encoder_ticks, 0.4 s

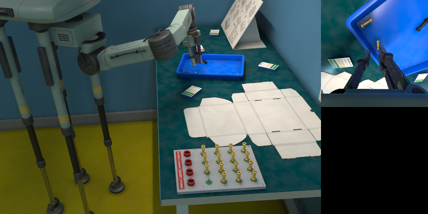R joints 9 107 -83 109 -81 93 -60, 573 342 85, 16 0 -99, 33 94 5, 22. Torso joints 535. Base. Camera 1121 -1182 839, -38 76 -53, 91 41 -7
2146,3265,1102,3284,1129,3104,1369,22,535,0,0,2048

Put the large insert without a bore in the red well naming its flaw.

2090,3251,1061,3267,1112,3101,1340,22,535,0,0,2048
